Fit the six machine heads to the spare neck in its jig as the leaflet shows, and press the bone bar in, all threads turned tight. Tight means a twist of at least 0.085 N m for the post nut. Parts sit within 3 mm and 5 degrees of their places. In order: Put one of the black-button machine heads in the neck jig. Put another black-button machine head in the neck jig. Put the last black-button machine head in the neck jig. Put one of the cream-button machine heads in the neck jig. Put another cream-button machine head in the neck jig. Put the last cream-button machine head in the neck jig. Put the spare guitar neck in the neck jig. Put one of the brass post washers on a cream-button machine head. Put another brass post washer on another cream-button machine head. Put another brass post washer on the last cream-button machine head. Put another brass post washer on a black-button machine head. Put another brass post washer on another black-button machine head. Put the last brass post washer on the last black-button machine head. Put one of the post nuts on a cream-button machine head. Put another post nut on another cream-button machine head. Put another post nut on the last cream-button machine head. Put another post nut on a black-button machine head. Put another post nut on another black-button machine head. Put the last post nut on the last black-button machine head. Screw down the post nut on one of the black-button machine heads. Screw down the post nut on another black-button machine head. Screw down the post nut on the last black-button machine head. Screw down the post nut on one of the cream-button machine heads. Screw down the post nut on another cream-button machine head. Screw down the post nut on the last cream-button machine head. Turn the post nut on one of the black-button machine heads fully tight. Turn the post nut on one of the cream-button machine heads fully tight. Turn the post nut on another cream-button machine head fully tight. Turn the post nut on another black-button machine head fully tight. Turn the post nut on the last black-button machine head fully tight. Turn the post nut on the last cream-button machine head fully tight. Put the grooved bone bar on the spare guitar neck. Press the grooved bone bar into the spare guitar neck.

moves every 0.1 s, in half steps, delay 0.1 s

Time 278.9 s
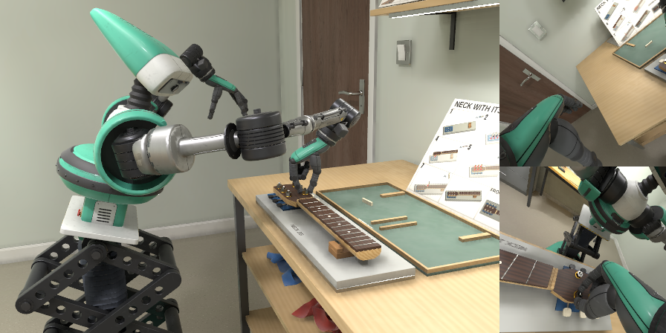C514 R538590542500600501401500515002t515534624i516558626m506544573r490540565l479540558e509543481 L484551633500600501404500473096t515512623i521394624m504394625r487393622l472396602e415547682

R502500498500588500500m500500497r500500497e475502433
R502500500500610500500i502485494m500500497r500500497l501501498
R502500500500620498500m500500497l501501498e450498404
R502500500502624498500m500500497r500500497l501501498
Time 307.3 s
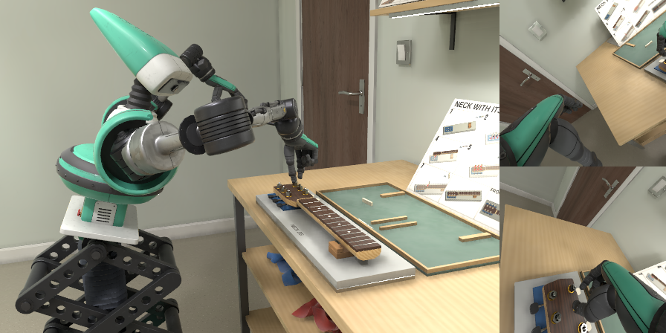C514 R535585556501600500536500593012t515528625i515566625m506543574r490540566l479539559e494535457 L484551632500600501404500473096t515512623i521394624m504394625r487393622l472396602e415547682

R499500508502394502500
R497500508500386502500
R497498510500380502500
R496500513500380502500e555514598
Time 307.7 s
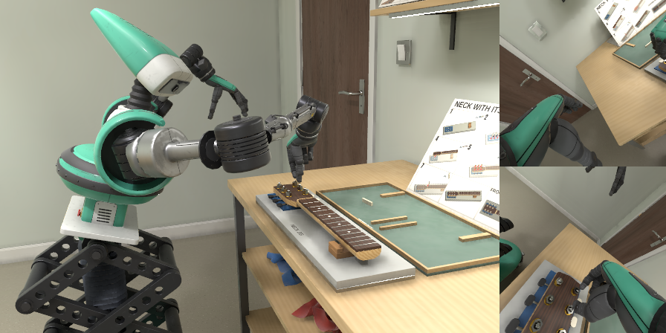C514 R535585558501600500471500596012t515528625i515566625m506543574r490540566l479539559e500543463 L484551632500600501404500473096t515512623i521394624m504394625r487393622l472396602e415547682

R495500511500386502500e547506603
R495498511498394502500e537502602
R497498508498412502500e525498588
R497500506498432500500e515490569
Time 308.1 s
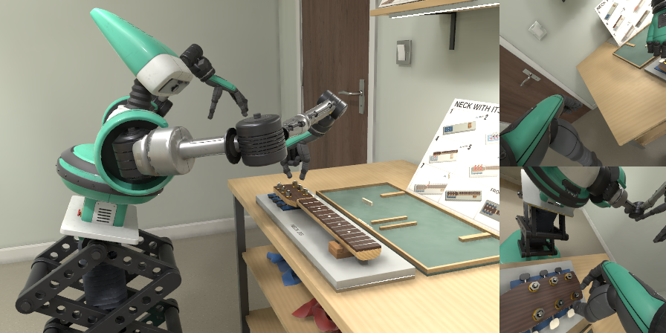C514 R534585560500600501410499544012t515528625i515566625m506543574r490540566l479539559e511545485 L484551633500600501404500473096t515512623i521394624m504394625r487393622l472396602e415547682

R498500502498458500500
R498500500498478500500
hold
R500500500
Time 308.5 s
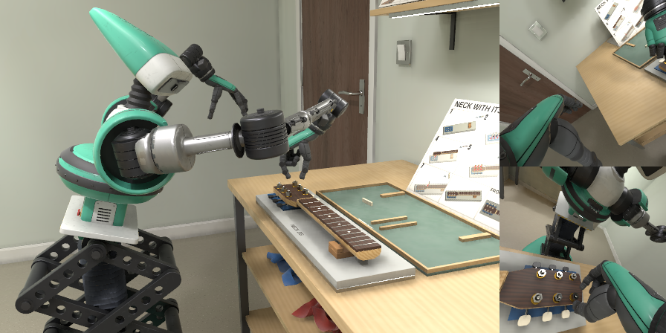C514 R534585560500600501403500524012t515528625i515566625m506543574r490540566l479539559e512544491 L484551633500600501404500473096t515512623i521394624m504394625r487393622l472396602e415547682

hold
hold
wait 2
R500504500
R500508500
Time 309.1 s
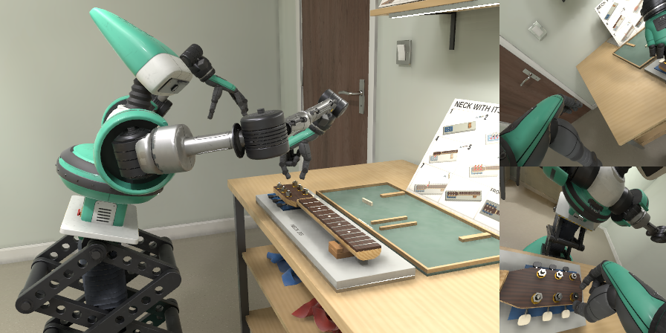C514 R534585560500600501403500525012t515528625i515566625m506543574r490540566l479539559e512544491 L484551633500600501404500473096t515512623i521394624m504394625r487393622l472396602e415547682

R500516500
R500520500t500504500i500497500
R500518500t500506500i500495500
R498512500t500506500
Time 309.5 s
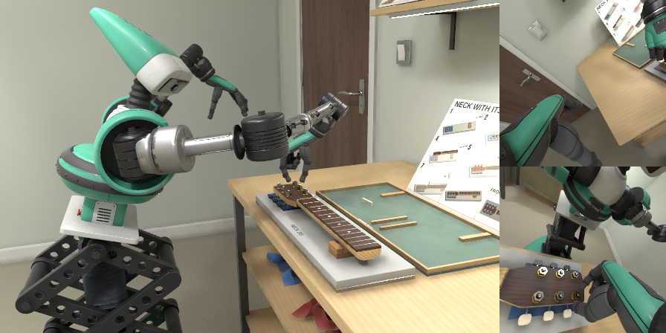C514 R534588560500600501403500525011t515528625i515565625m506543574r490540566l479539559e512545491 L484551633500600501404500473096t515512623i521394624m504394625r487393622l472396602e415547682

R498506500t500506500i501495500
Rt500506500i501495500
Rt500501499i501495500
Rt500505498i500496499
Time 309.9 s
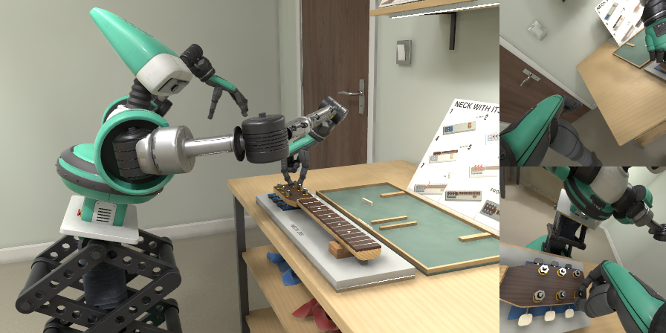C514 R534590560500600501403500525003t515534625i516560626m506543574r490540566l479539559e512546491 L484551633500600501404500473096t515512623i521394624m504394625r487393622l472396602e415547682

Rt501511496i501491496m500500497r500500498l500500498
Rt502517495i502487495r500500497
Ri502487495m500500497l501500497
R500498498500514500500m500500497r500500497
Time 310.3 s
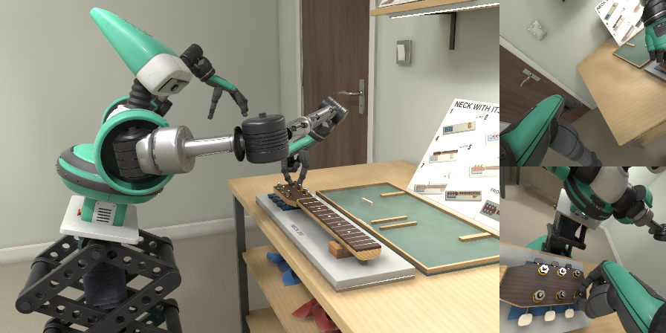C514 R534590560500600501403500525001t515535625i516559625m506544572r490540563l479539557e512546491 L484551633500600501404500473096t515512623i521394624m504394625r487393622l472396602e415547682

R500498500500540500500t501515495m500500497r500500497l501500498e494496465
R500500500500570500500m500500497l500500498
R500500500500596500500m500500497r500500497l500500498e475492414
R500498500502610500500
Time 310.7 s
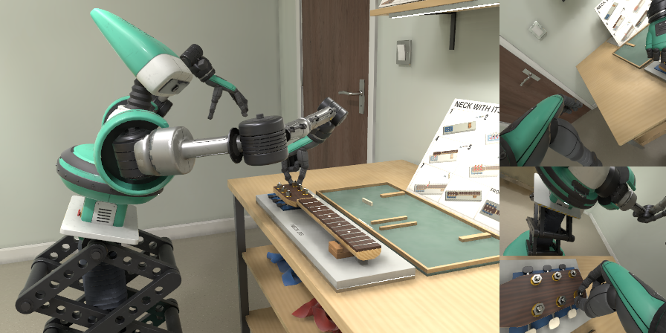C514 R534590560500600500417500555001t515536625i516559625m506544569r491540561l479540555e511546485 L484551633500600501404500473096t515512623i521394624m504394625r487393622l472396602e415547682

R500498500502616498500m500500497r500501497l500501498
R500500500502616500500e453484411
R502498500502614500500m500500497l500501498
R502498500502610500500r499501499
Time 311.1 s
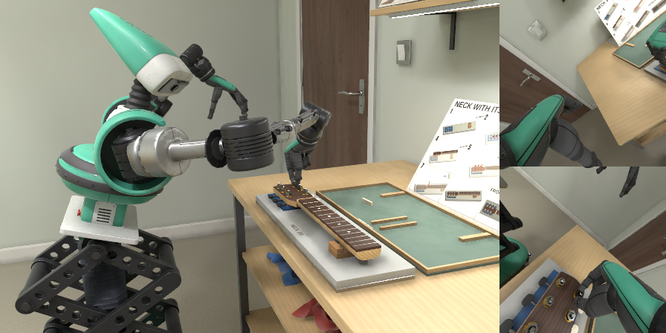C514 R534590560500600500490500600001t515536625i516559625m506544565r491541558l479541552e501542463 L484551632500600501404500473096t515512623i521394624m504394625r487393622l472396602e415547682

R500498502502602500500e469464466
R500498502502596500500t502515495m500501498r499501499l500501499
R500500502502596500500
R500500502500598500500
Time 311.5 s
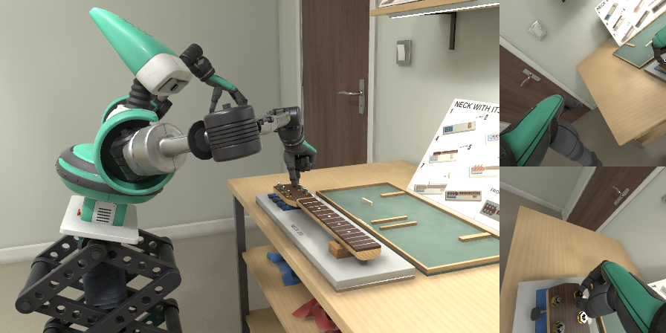C514 R534590560500600501555500583002t514535625i516559625m506545563r490542556l478542551e496535459 L484551632500600501404500473096t515512623i521394624m504394625r487393622l472396602e415547682

R502498500500602500500t503515495r500502499e517476536
R502500502500610500500
R504500500498616500500
R504498500498618498500e537462602
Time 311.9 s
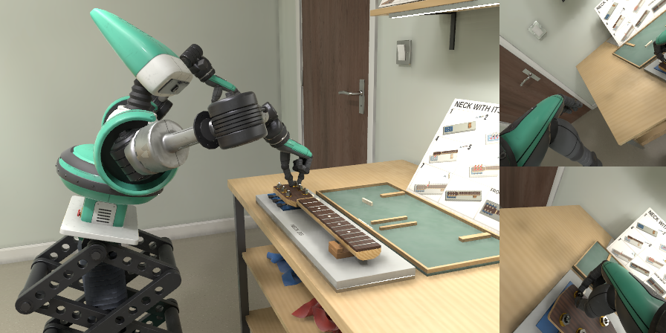C514 R534590560499600502597500525002t514535625i516559625m506545562r490543556l478542551e501530469 L484551632500600501404500473096t515512623i521394624m504394625r487393622l472396602e415547682

R502498500498620498500e532462613
R502500500498620500500e525466618
R502500500496620500500
R500500498496618502500e507476608
